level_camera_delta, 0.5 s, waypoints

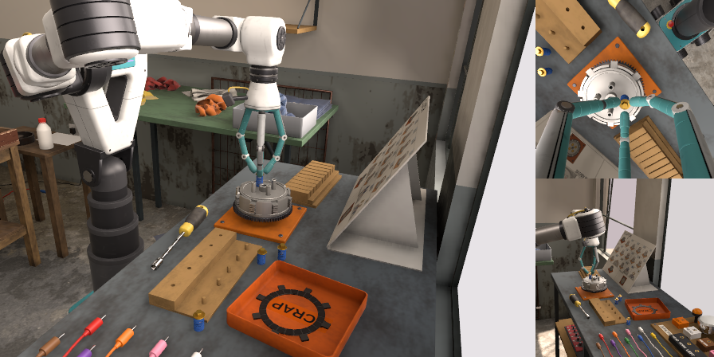R -1 365 892, 0 100 0, 2 0 100, 17, tips 0 -15 200, 13 8 200, -13 7 200. Base. Camera 482, 2 40 92, 100 -4 0

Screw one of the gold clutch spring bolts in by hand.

R501500499500342500499t500501500i500500500m499501500 B500500500
